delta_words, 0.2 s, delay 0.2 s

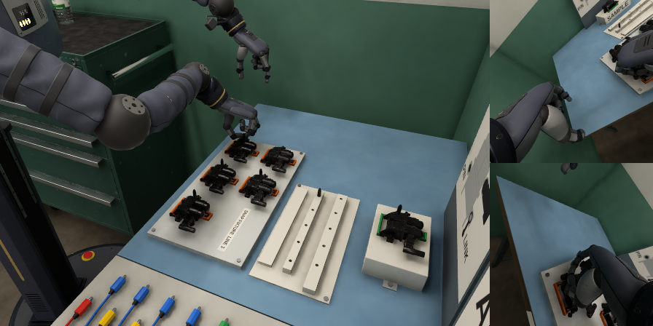R -9 533 848, 10 98 -14, 97 -7 24, 0, tips 17 37 105, 20 54 108, 7 45 63, -10 43 56, -22 41 51. L 20 429 1038, 1 100 0, -91 1 41, 45, tips 15 -6 124, 15 -87 125, 6 -44 74, -10 -40 66, -22 -39 60. Base. Camera 552, -1 59 81, 100 2 0

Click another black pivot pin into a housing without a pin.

R up 4 tipaway 0 open 7t500493501i498508499m500500502r500500500l500500500 L right 1 tipaway 0 close 1t500500500i500500500m500500500r500500500l500500500 B500500500
